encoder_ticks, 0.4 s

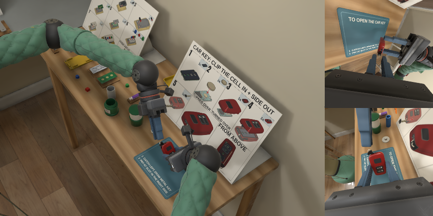R joints 67 53 -65 102 115 -73 122, 758 -191 86, -12 70 -71, 99 17 0, 39. L joints 75 28 -73 102 102 -61 -109, 736 -132 124, -11 -72 -69, 13 -70 70, 15. Torso joints 544. Base. Camera 423 -793 1116, 29 58 -76, 90 -43 1
2810,2656,1311,3211,3358,1218,3436,39,2904,2370,1216,3205,3208,1353,810,15,544,0,0,2048

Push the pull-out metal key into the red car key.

2810,2656,1311,3210,3358,1218,3436,32,2907,2376,1214,3216,3191,1363,825,4,544,0,0,2048
